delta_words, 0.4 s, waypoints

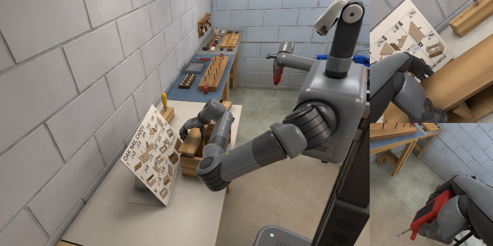R 504 643 1397, 2 100 5, 20 -5 98, 35, tips 17 20 124, 26 71 125, 6 72 125, -14 65 121. L -16 737 953, 0 100 6, 94 2 -35, 69, tips 17 -4 124, 27 -89 125, 6 -90 124, -16 -90 121. Base. Camera 892, -5 57 82, 100 8 0

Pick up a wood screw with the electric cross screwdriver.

R up 1 near 1 close 15t507552474i497467487m500482494r500493498 L right 4 down 8 near 5 tipaway 1 tipright 1 close 15t503467496i502518499m500511499r497505500
